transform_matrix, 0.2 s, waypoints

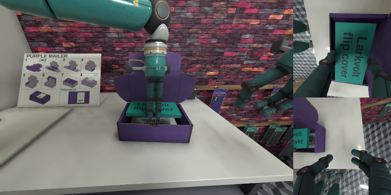R 432 -242 140, 32 21 -92, 8 -98 -20, 46, tips 0 -32 145, 12 31 146, -12 31 147. L 471 0 104, -11 -1 -99, 99 2 -11, 79, tips 0 72 146, 12 -24 158, -12 -24 158. Base. Camera 201 6 250, 92 6 -39, 7 -100 0
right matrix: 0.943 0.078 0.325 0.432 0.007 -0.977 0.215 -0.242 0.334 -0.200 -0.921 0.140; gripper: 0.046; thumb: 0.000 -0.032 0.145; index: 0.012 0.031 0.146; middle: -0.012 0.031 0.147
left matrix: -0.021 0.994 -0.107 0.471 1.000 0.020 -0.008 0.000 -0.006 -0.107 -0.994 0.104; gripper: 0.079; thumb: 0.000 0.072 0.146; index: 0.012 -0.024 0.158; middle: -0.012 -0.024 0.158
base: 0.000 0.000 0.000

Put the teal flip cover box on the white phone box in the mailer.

right middle: -0.012 0.031 0.146
left matrix: -0.021 0.994 -0.107 0.471 1.000 0.020 -0.008 0.000 -0.006 -0.107 -0.994 0.100; gripper: 0.064; thumb: 0.000 0.060 0.149; index: 0.012 -0.019 0.157; middle: -0.012 -0.019 0.158
